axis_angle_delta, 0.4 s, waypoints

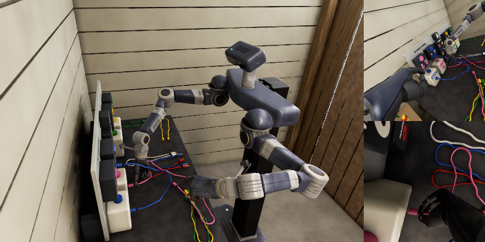R 596 35 64, 30 76 -58, -26 -52 -81, 4, tips 15 37 125, 24 56 125, 6 56 126, -10 40 66, -22 39 59. L 409 425 335, 13 -32 -94, -75 58 -30, 0, tips 32 -78 94, 29 -110 121, 5 -40 64, -10 -38 58, -22 -38 54. Base. Camera 639 1028 1014, -23 -83 -51, -97 25 2

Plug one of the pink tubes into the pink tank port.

right position: 0.0 0.0 0.0; gripper: 0.0; thumb: 0.0 0.5 -0.1; index: 0.0 -0.4 -0.1; middle: 0.0 -0.7 -0.1; ring: 0.0 0.0 0.0; little: 0.1 0.0 0.0
left position: 0.0 0.0 0.0; thumb: 0.0 0.0 0.0; index: 0.0 0.0 0.0; ring: 0.0 0.0 0.1; little: 0.0 0.0 0.0
base: 0.0 0.0 0.0
